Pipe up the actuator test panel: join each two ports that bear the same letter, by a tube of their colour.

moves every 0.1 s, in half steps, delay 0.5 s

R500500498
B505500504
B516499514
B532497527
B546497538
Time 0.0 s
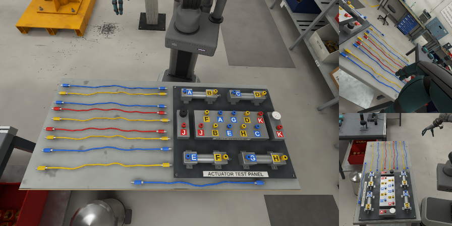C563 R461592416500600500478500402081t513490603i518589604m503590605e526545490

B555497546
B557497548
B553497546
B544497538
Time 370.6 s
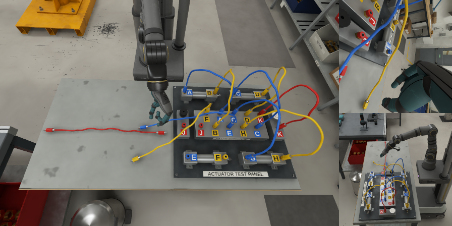C563 R494626303452582468565509425013t513521604i513558605m505537562e484567409

R471560469496512496500
R479538485498506498500
hold
hold
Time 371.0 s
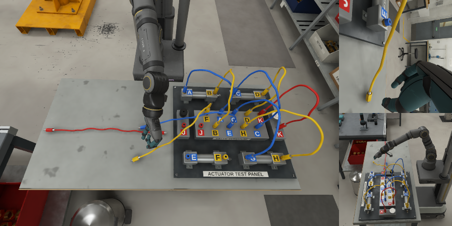C563 R487641288450583477546503411013t513521604i513558605m505537562e483574392

hold
R494510496498504498500
R488524492496506496500
R482538489494508496500
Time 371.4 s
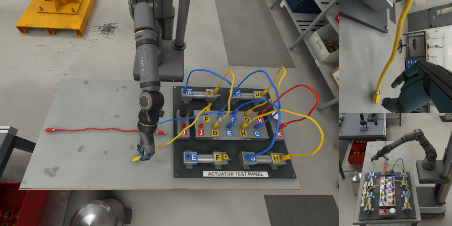C563 R482650283450584479539500408013t513521604i513558605m505537562e484577387

R478544487494508496500
R480538489
R484526493
hold
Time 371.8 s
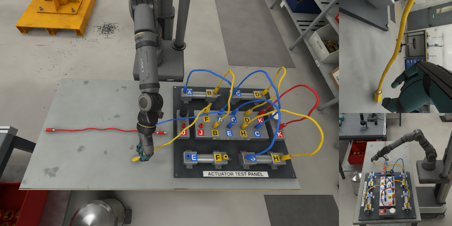C563 R481652282450584479537499407013t513521604i513558605m505537562e485578386

hold
hold
Rt500502500
Rt500504500i500497500
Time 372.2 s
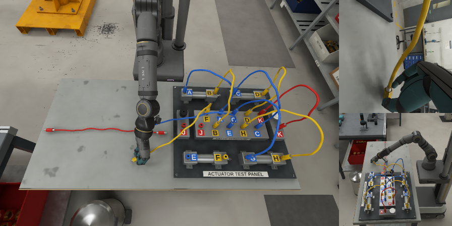C563 R478659280451585479534496406013t513521604i513558605m505537562e487580383

Rt500504500
Rt500504500
Rt500503500i500497500
Rt500503500
Rt500503500i500497500
Rt500503500i500497500
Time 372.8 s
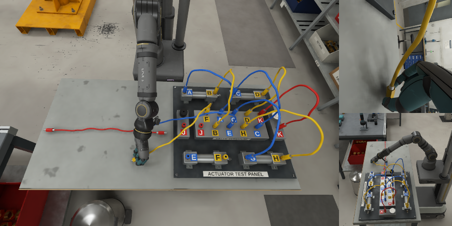C563 R477659280451584479534496406010t513524604i513556605m505537562e488581383

Rt499500500i500499500
Rt501509497i501492497m500500499
Rt502519492i503482493m500500497
Rt503526488i504476489
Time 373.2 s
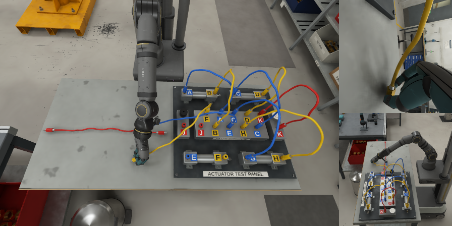C563 R477659280451584479534496406005t513528604i513553605m505537562e488581383

Rm500500497
R500492500i504476489m500500497
R500480500
R498454500m500500497
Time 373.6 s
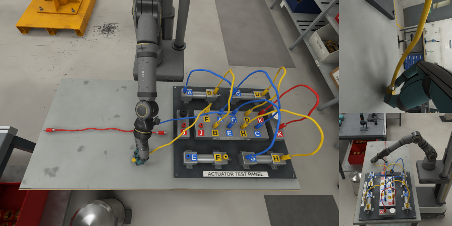C563 R477659280451584479534496406002t513529604i513551605m505537562e488581383

R498432500
R498426500
R500436500m500500498
R498460500
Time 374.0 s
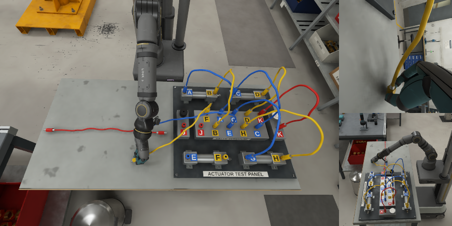C563 R478659280451584479534496406001t513531604i513551605m505537558e487580383

hold
Rt504524488m500501499
hold
hold
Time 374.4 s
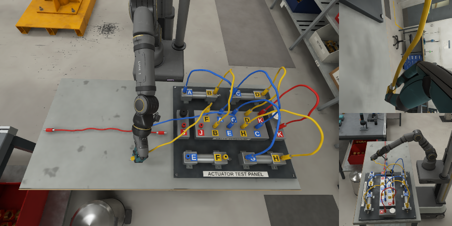C563 R477648280451584479534496406001t513530604i513551605m505537555e483577387

hold
R510478504502504494500
R524458509504506488500
R551440518507508480500
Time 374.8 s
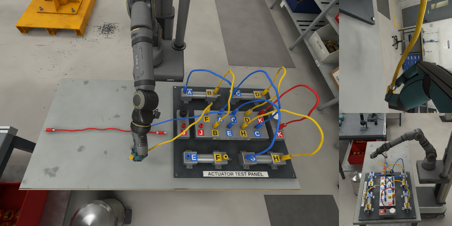C563 R477644280451584479534496406001t513531603i513551605m505537553e483577388

R575436525509508474500
R595436527511506466500
R607440526513504460500
R611448520514498453500
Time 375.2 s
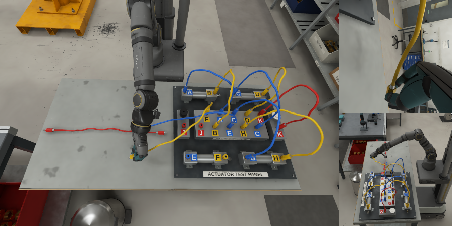C563 R478643281452585480533496406001t513531603i513551605m505538553e482576388

R611456514514492447500
R608466504514488445500
R606476498514484443500
R608484492514484445500
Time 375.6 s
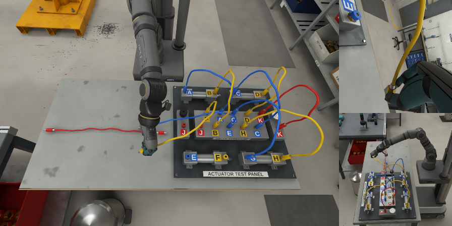C563 R492632285466593486528496404001t513531603i513551605m505538553e483574392

R610490490516484445500
R615498484516488449500
R621506480516492451500
R625518477516500457500
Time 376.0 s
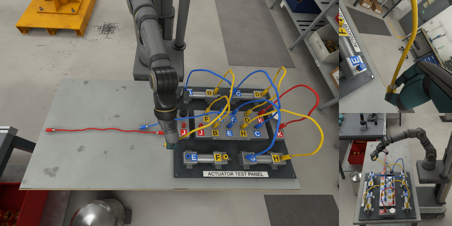C563 R513625288497600494530495405001t513531603i513551605m505538553e482576389

R621526476517506465500
R609536476515510471500
R589544479511510478500
R558550486507508484500t503523490i505476488m500500499
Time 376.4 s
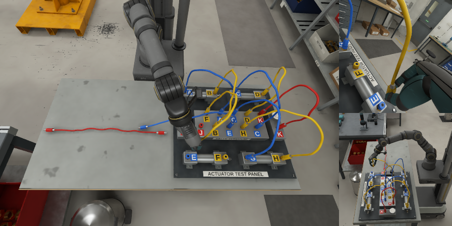C563 R534623286529596505537494407001t513531603i513551605m505538553e482584379

R530550493
R510536498502502496500
R502518500
hold
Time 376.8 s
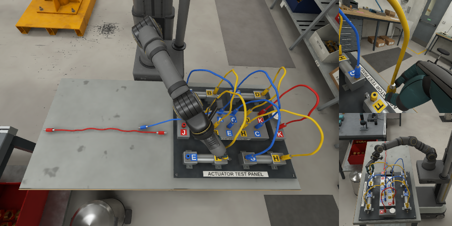C563 R556628282548587513533496406001t513531603i513551605m505538553e491594371

hold
hold
R498502500502500502500
R496508500
